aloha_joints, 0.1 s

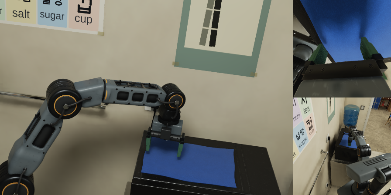R joints 23 20 76 0 85 -65, 498 -186 1155, -1 1 -100, 67 -75 -1, 94. Torso joints 495. Camera -411 -1081 1874, 62 68 -39, 77 -63 11
[0.402, 0.344, 1.331, 0.002, 1.480, -1.132, 1.00, 0.495]

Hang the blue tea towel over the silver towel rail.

[0.400, 0.345, 1.373, -0.001, 1.432, -1.120, 1.00, 0.495]
